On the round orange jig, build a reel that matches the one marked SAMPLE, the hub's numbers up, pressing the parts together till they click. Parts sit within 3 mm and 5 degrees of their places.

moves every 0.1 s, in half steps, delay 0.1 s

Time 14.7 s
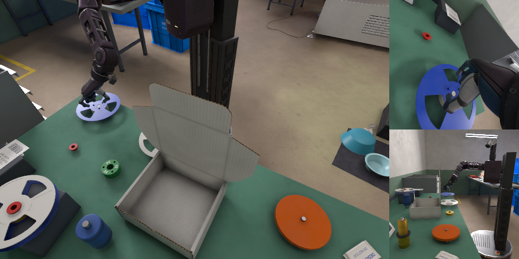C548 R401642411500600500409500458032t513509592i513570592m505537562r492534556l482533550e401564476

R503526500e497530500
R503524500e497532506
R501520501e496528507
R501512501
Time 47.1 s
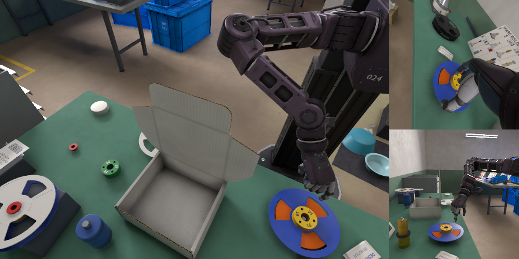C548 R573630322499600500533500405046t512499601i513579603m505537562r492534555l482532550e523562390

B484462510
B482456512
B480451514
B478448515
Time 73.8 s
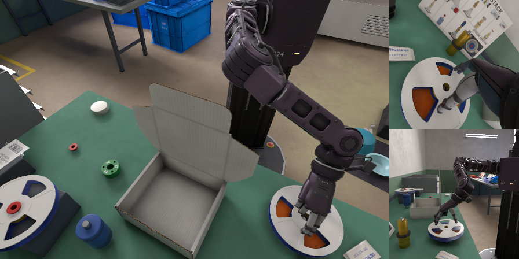C548 R571634302500600499456499410081t513490603i519589604m505589605r492534555l482533550e528563358

R505492526500490500500m500488500
R508486550500482500500t500515501i500488500m500488500
R512482577500470500500t500512500i501490500m500488500
R514482594500464500500t500504500i500499500m500498500
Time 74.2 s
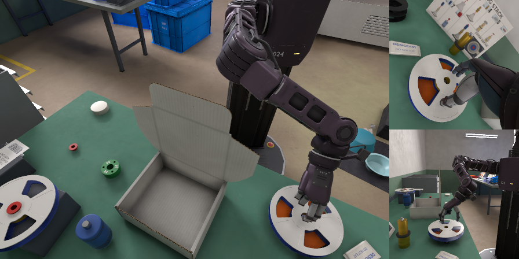C548 R572632312500600499469499405058t513504605i520574605m505575605r492534555l482533550e523559359

R517488600501462501500t500518499i500491500m500490499r500500498l501500499
R518494601501460501500t500504500i500496500m500496500r500501500l501500500
R517498600501460499500i500496500r500500501
R515498601501462499500i500499500r500500501l500500501
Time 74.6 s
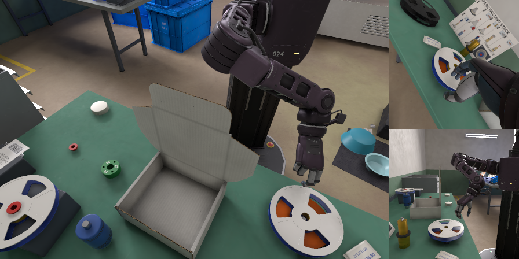C548 R576630335500600499501499400043t513512605i520568606m505568605r492534555l482533550e515555361

R517500602501462501500e493490504
R516500587501466501500
R514500564501476501500
R506500538503486500500
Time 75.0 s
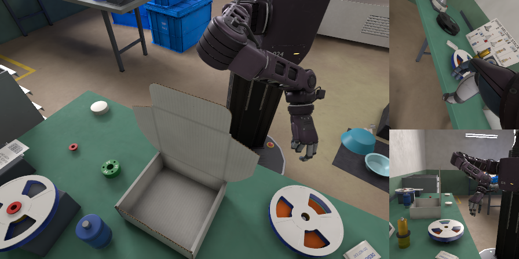C548 R578630351500600499521499402044t513511605i520568606m505568605r492534556l482533550e515554362

R504500516501494499500
R501500504500498500500
hold
hold
B499497498
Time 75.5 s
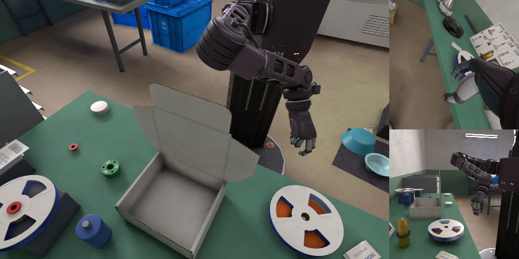C548 R578630353500600499524499403044t513511605i520568606m505568605r492534556l482533550e514554362

B497490490
B494480479
B491470468
R496498504 B488460459
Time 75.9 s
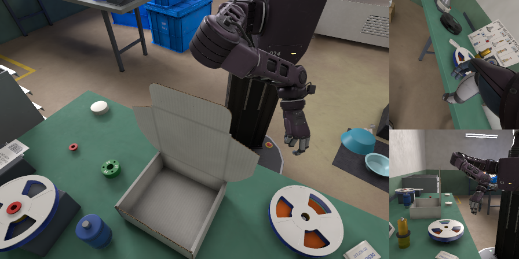C548 R565630355500600500518500402044t513511605i520568606m505568605r492534556l482533550e501554368

B485452451
B482446444
B480442440
B480440438
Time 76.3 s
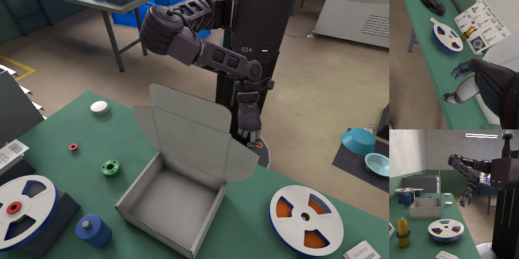C548 R531630364500600500504500400044t513511605i520568606m505568605r492534556l482533550e465554390

B480440437
B480443439
B482446444
B484450449
